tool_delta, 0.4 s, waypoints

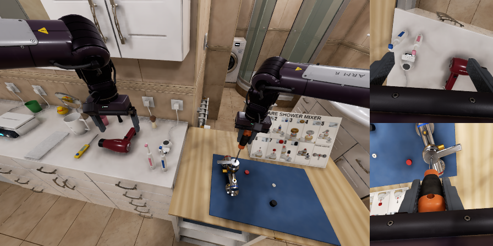R 245 424 374, 0 100 0, -96 0 27, 31. L -227 330 345, 0 100 0, -100 0 0, 110. Base. Camera 730, 0 66 75, 100 0 0

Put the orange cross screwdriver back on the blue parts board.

R502496490500500500498 L500500500500500500500 B500500500
